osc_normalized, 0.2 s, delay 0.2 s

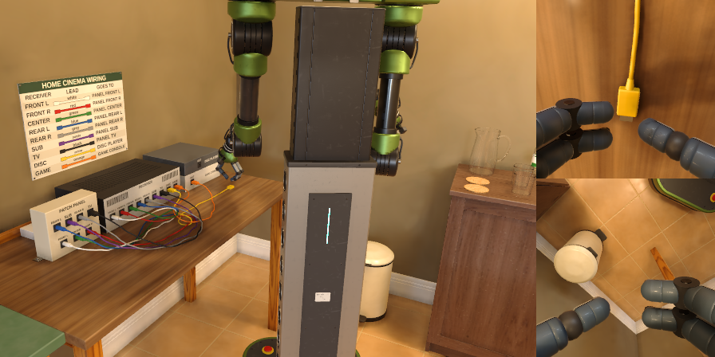R 384 -332 241, 12 9 -99, -46 89 3, 23, tips 0 -20 129, 12 20 131, -12 19 130. L 576 292 42, 4 -9 -100, 54 84 -5, 18, tips 0 18 129, 12 -17 131, -12 -17 131. Base. Camera -1344 263 726, 94 -7 -33, -6 -100 3

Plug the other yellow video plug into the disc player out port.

[0.000, 0.000, 0.000, 0.000, 0.000, 0.000, 0.65, 0.000, 0.000, 0.000, 0.000, 0.000, 0.000, 0.000, 0.000, 0.000, -0.002, 0.004, -0.090, -0.006, -0.002, -0.001, 0.60, 0.000, 0.019, 0.000, 0.000, -0.024, 0.000, 0.000, -0.018, 0.000, 0.000, 0.000, 0.000]
